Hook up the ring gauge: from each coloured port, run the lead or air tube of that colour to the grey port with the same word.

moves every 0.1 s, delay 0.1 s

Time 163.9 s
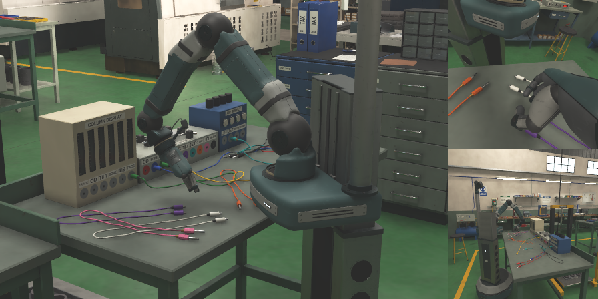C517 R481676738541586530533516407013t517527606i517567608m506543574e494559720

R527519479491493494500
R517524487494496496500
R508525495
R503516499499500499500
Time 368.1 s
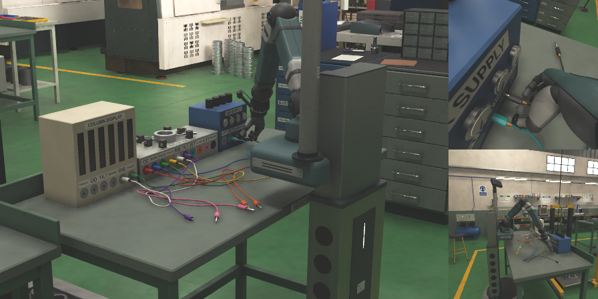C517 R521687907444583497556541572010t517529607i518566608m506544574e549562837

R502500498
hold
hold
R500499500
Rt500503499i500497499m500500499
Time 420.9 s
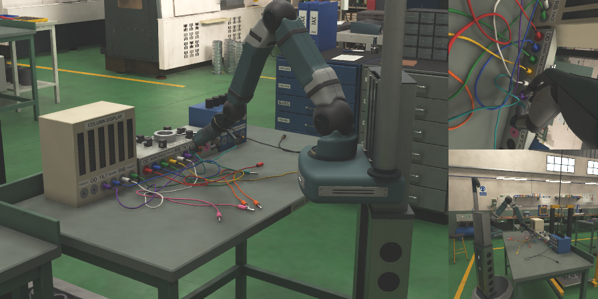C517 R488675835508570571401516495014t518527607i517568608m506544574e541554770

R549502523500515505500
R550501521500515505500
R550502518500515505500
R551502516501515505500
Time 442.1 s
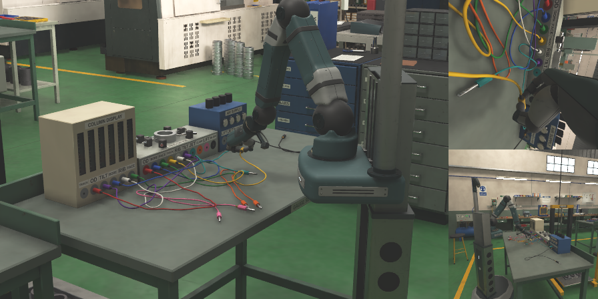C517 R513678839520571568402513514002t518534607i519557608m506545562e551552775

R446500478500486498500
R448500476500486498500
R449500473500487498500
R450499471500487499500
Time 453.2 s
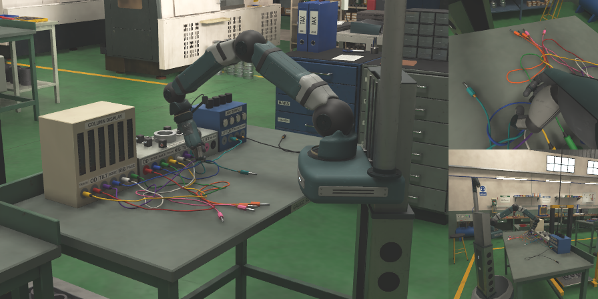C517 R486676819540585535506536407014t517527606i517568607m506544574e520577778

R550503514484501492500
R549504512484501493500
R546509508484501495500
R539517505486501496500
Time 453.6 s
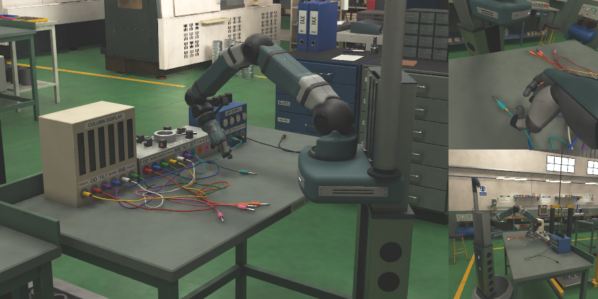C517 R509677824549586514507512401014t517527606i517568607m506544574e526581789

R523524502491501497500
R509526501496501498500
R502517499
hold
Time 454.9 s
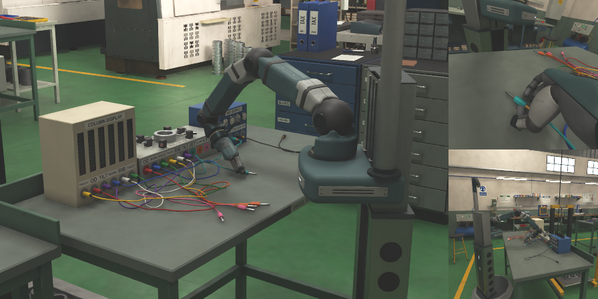C517 R517693825551586503507500400014t517527606i517568607m506544574e528594797

R500504500
Rt499499501
hold
Rt499504501i500496501
hold
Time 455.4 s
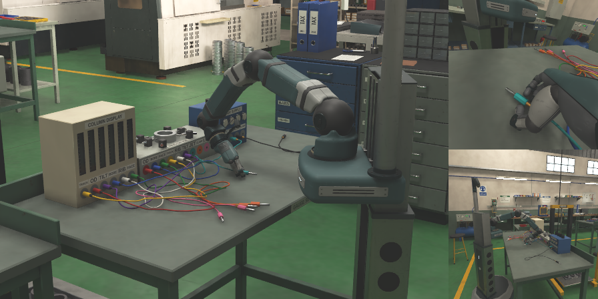C517 R517695825551586503507500400014t518527606i518568607m506544574e528595798

Ri500496501
Ri500496501
Rt499502500i500496500
Rt499502500i500496500
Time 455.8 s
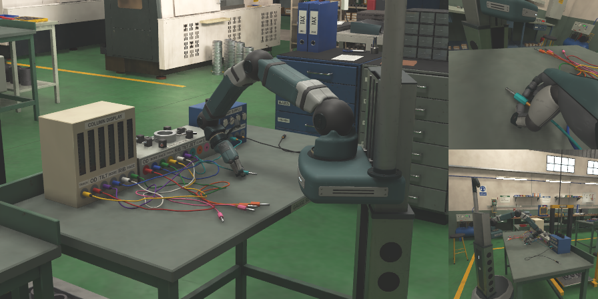C517 R517695825551586503507500400008t519530606i518563607m506544574e528595798

Rt499497501i500496501
Rt499497501i500496501
Ri500496501
Rt499499501i500501501
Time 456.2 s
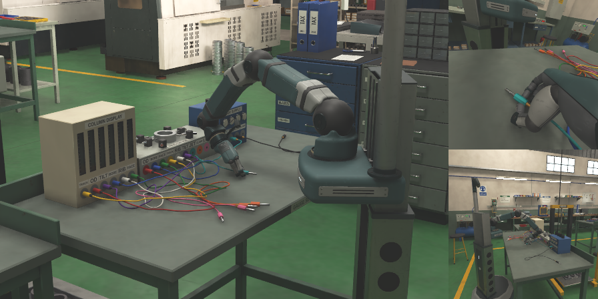C517 R518695825551586503507500400006t519530606i518559607m506544574e528595798

Rt500509497i501493497m500500499
Rt501518492i503486491m500500497
Rt502524487i505480486
Rt502521488i504481487m500500497
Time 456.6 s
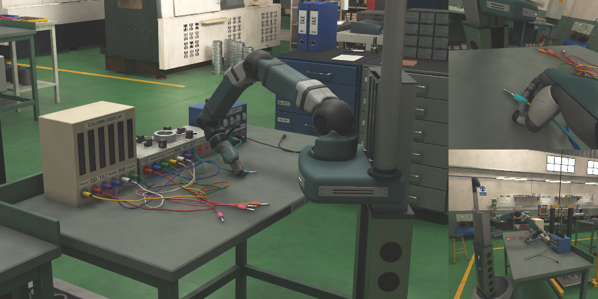C517 R518695825551586503507500400001t519534604i519557606m506544572e528595798

R500502500t502521488i504479487m500500497
Rm500500497
Ri504479487m500500497
R502500499i504479486m500500497
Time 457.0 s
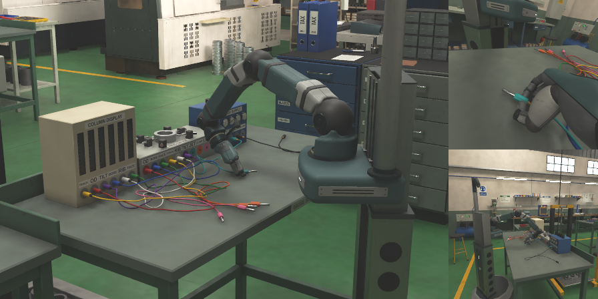C517 R517695825551586503507500400000t518536604i519557606m507544568e528595798

R509490498500502500500
R517479497500504500500i505479485m500500497
R528475495500506500500t502517490i504481487m500500497
R537479494500508500500t502513493i503484490
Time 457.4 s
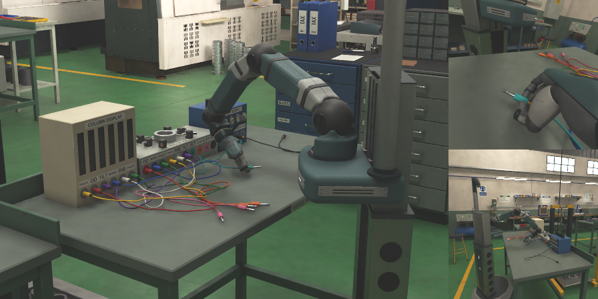C517 R523690824551586502503500400000t518536605i519557607m507544565e530590797

R541485493500509500500t502509496i503487493m500500497
R543489492500510499500t502510495i503487492m500501498
R542487489501512498500t502513494i504485490
R538481488504514496500t502515492i504483488
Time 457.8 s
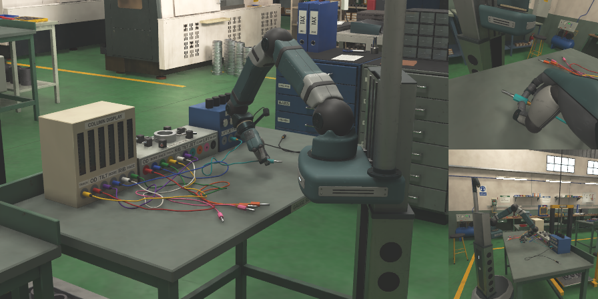C517 R541683821551586495489501401001t518535605i518557608m507545562e542578797

R525469492510518491500t502517490i505481486m500500501
R511459496516522487500t502520489i505479484
R500458501518524485500t503521488i505478483
R494463504518525485500
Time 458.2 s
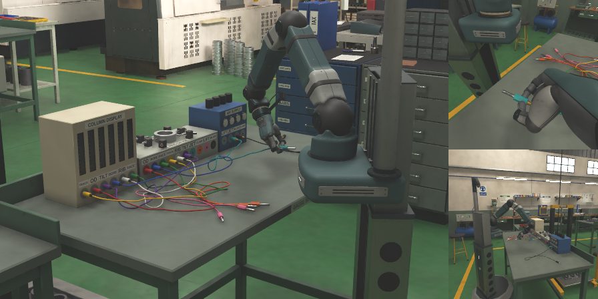C517 R550669818561579494463522410000t518536605i519557607m507545563e552564791

R491472507518526486500
R491480508517527487500
R491488508517528488500
R491494508517529490500
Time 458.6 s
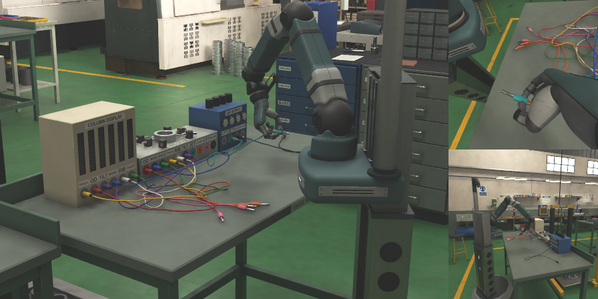C517 R547657820572568486440552439000t518536605i519557607m507545563e555556783

R491497509516529491500
R491499509515530492500
R492500510515531493500t503519489i505480484
R492500509515531495500t503515492i504483487m500500499
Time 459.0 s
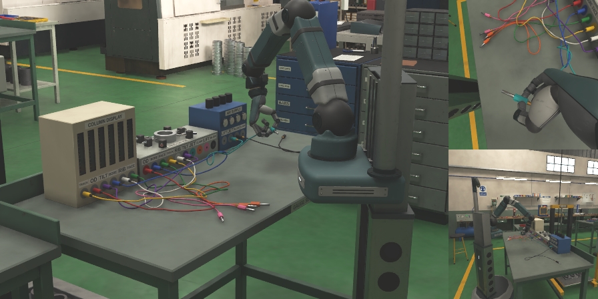C517 R543656823572563469431571484000t518536605i519557607m507545563e556554781

R492500509514531496500t503517491i505481486
R492499508513531497500t503520489i505479484
R493499508513532498500t503521488i505479483
R493499508513533499500t503518490i505480485m500500501
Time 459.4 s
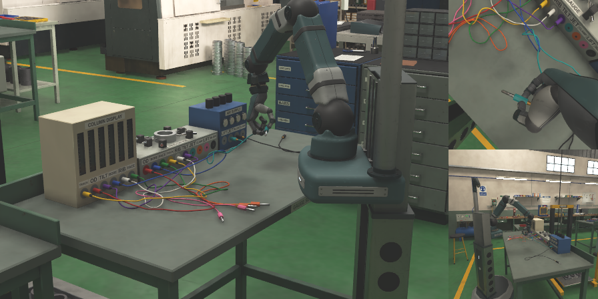C517 R538656826557567452439574530000t518535605i519556607m507545562e558552778

R493499507512533500500t503520488i505479483
R492499507511532501500t503521487i505479485
R492499506511532502500t502521488i505479486
R493498506511533503500t502517491i504482489m500500499
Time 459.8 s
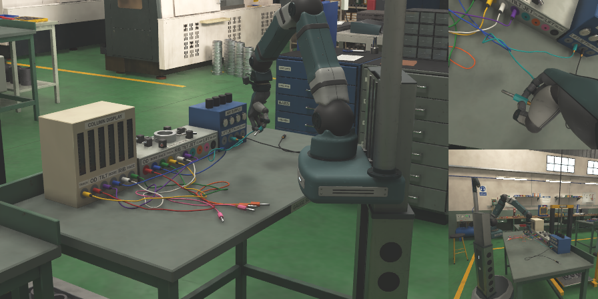C517 R534656829531576443463565566000t518536605i519557607m507545563e560549774

R492499505510533505500t501514494i503485492
R491500505509533506500t501511495i502487493
R488502506509533507500
R484505507509532509500t502513494i502485491m500500501
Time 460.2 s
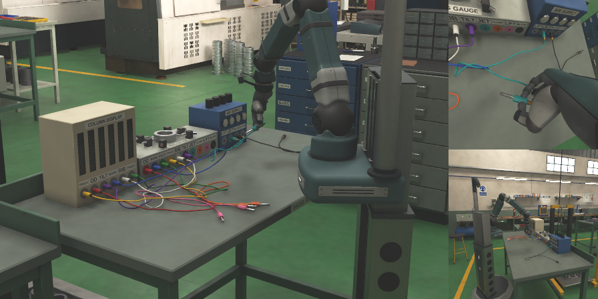C517 R529656832497585447498553585001t517535606i522557609m507545562e563546769

R479510508509532511500t503516491i499484489
R473515510508531512500t504518490i500482488
R466520511506527513500t505520488i504480485
R460525511505523513500t505522486i505478483
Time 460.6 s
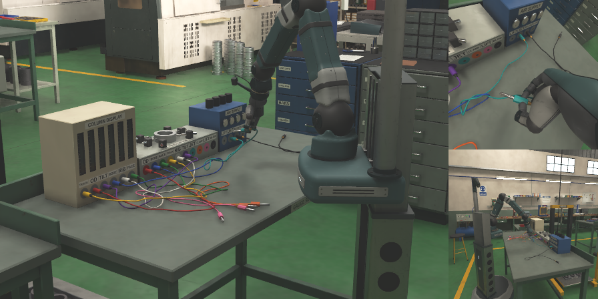C517 R517662837463587467530545584000t516535605i519556609m507545563e562545767

R456529510504518512500t506524484i506476481
R456530508503513511500t505524484
R457530507502511510500
R461529508501509509500
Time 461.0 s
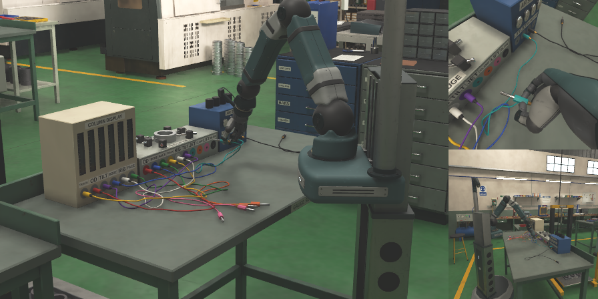C517 R498673841442580483542547578000t516536605i519556608m507545563e552552775

R469529509501505506500
R477528510500502503500
R481521511
R484512511
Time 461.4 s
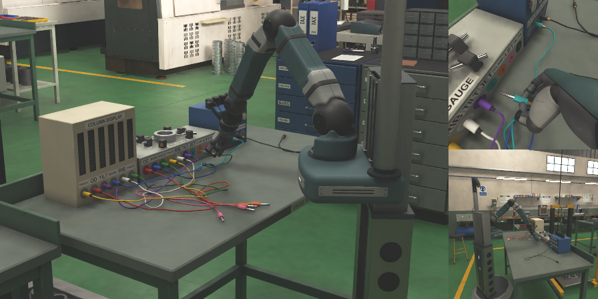C517 R486685846435575487544550575000t516536605i518556608m507545563e542562783

R490505507t505521487i505479484m500500499
Rt504517491i504482488m500501498
Rt503513494i503486491
Rt503511495i503487492
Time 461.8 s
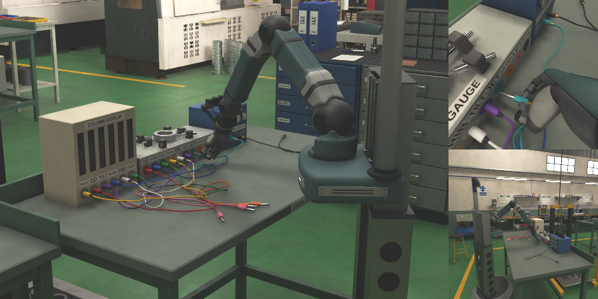C517 R482687848435575487543550575000t516535605i519556609m507546561e539567786

Rm500500501
hold
R500500500499501500500
R500500500497505500500
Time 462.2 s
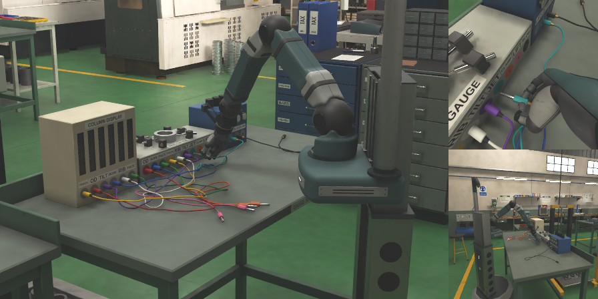C517 R482687848435575487544550575001t516535606i518556609m507546562e539567786

R500500501495509501500
R500499502493510501500
R499499501493510500500
R499500501496506500500
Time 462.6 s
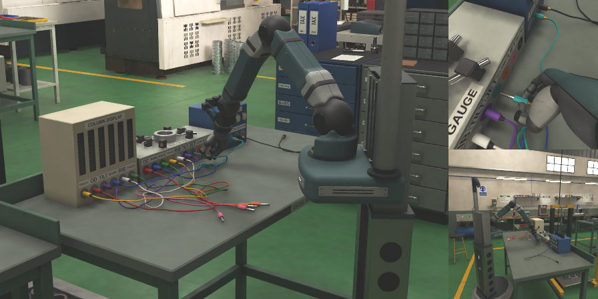C517 R482687849433573489552557564001t516535606i518556609m506546562e539567786

R500500500499502500500
hold
hold
R497500502
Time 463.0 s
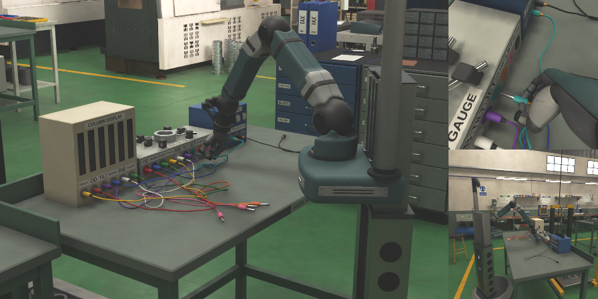C517 R482687849433573490554558561001t516535606i518556609m506546562e538567786

R495500503
R494500504
R495499504
R497500502
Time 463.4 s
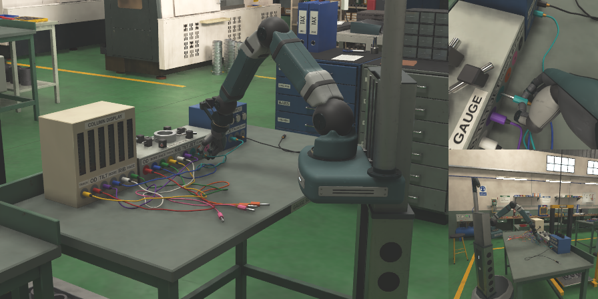C517 R480687850432573490554558561001t516535606i518556609m506546562e538568787

hold
R500500500500501500500
hold
R500500500500500500500
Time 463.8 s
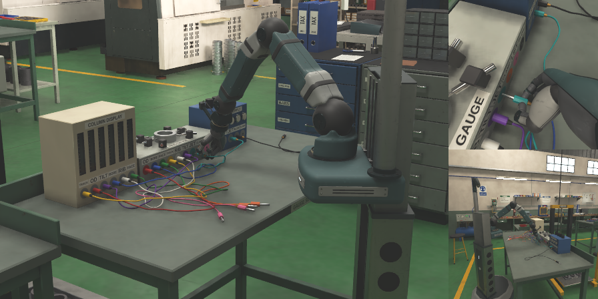C517 R480687851432573490554558560001t516535606i518556609m506546562e537569787

R499500500
R496499503
R492499506499501500500
R491500507
R491499507t502514493i503486491m500499501
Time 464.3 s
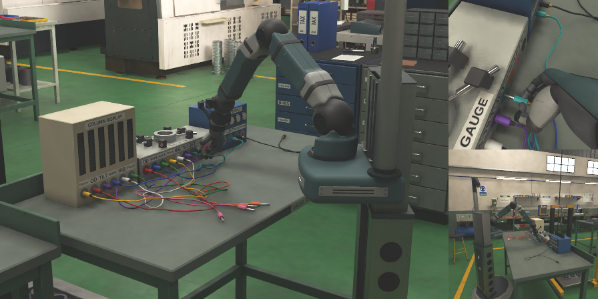C517 R478687851432573490554559560001t516535606i518556609m506546562e537570787

R493500504t503516492i504484489
Rt504518490i504482487
Rt505520488i505480485
Rt505522486i505478483
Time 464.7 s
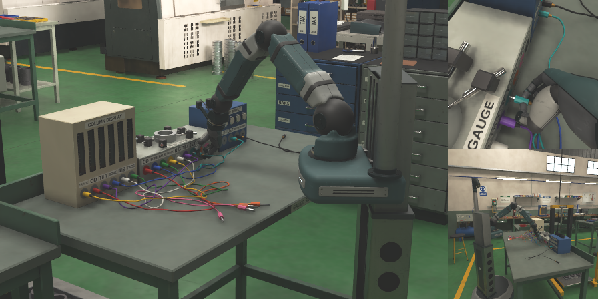C517 R477687853432573490555559559000t514535605i518556608m507545563e536571788

R497499502t504518490i504482488
R499499501t501506498i501493497
R501499500t500499500i500501500
Rt500496502i500503500
R501500500t500494501i500504499
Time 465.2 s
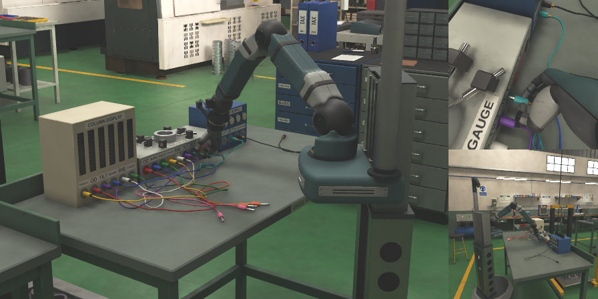C517 R477687853432573490555559560002t514534606i518558609m507545563e536571788

R504501497t501493502i499506499m500499505
R507500494t502497500i499505499m500499506
R509500493t503501499i500502499m500500506
R509500494m500500506
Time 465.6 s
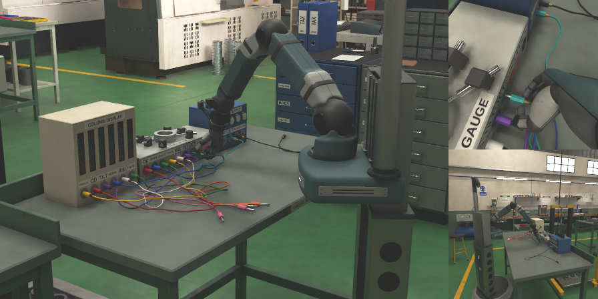C517 R479687851432573490555559560011t515528607i518564608m507544568e537569787

Ri500499500m500500506
R502500499t501501500m500500505
Rm499500504
hold
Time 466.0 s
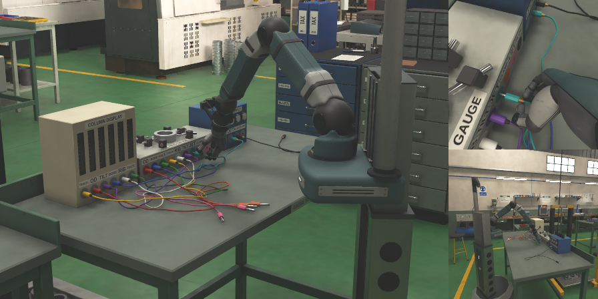C517 R481687850432573490555559560008t517530606i518563608m507544574e538568787

hold
Rt500504500i501495500
Rm500500499
Rt500504500i501495500
Ri500496500
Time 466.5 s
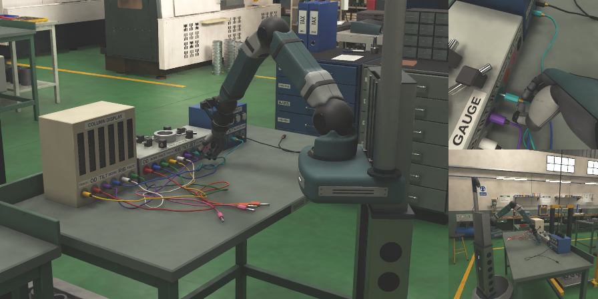C517 R481687850432573490555559560003t518534606i519559608m506543575e538568787

Rt500502500i500497500
Rt500502500
Rt500500499i500497499
Rt501505497i502492496m500500498
Rt501511494i502488493m501500497
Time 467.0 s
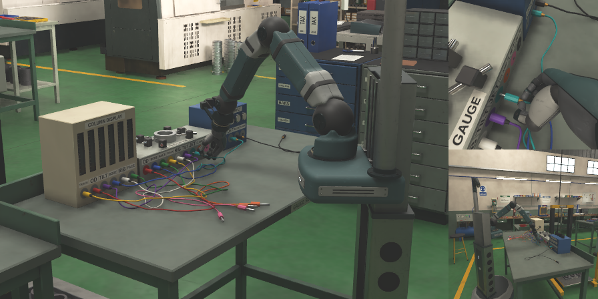C517 R481687850432573490555559560000t518536606i519556608m506543574e538568787

Rm501500497
Rt501507497i500492496m500500497
Ri498493496m500500497
R499499501t500505498i498494497m500500497
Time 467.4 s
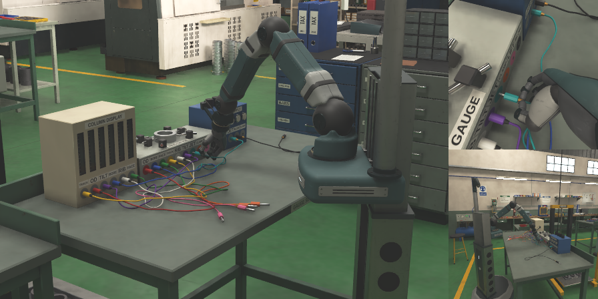C517 R481687850433573490555559560000t518538605i521553607m506543570e538568787

R497500502t501502499i500497499m500500497
R494500504t501501500i500498500m500500497
R492500505m500501498
R490499507m500501500
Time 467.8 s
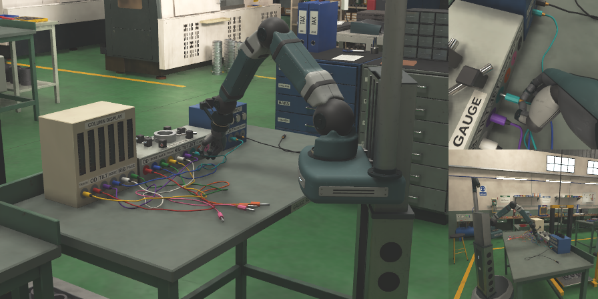C517 R480687850433573490555559559000t517537606i519553607m506543566e537569787

R487499508m500500501
R486499509500500501500t501501500i500499500m500500502
R486499509m500500503
R492501505500500500500
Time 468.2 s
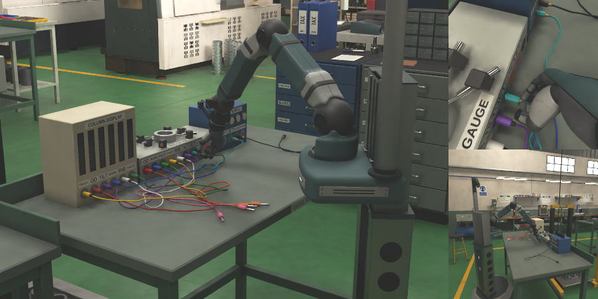C517 R478687852432573490555559559000t516537606i519554607m507544567e537570788

Rt501502500i500498500m500500502
R494500504t502503499i501496499m499500500
R495500504m500500499
R497500502t501500500i500501500m500500501
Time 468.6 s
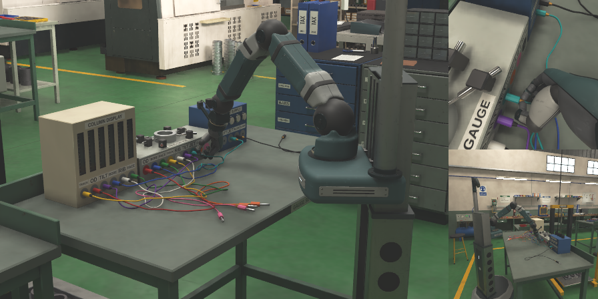C517 R478687852432573490555559559000t517537606i519554607m506544569e536570788

R500499501500500500500t501495502i499507501m500500502
R501499500t500491501i498512501m500500505
Rt501490501i498511501m500499504
R501500499500500500500i499507500m500500503
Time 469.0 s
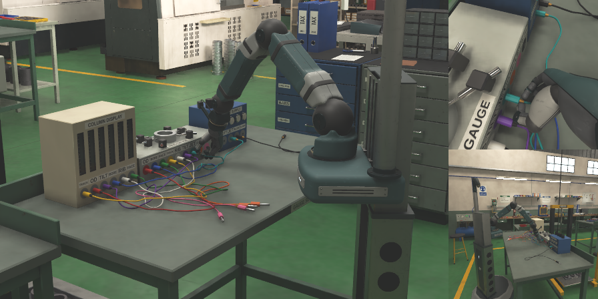C517 R478687852432573490555559559007t517531607i518562608m506543572e537570787

Rt501498500m500500502
Rm500501502
hold
R502499500
R508493499t499500500
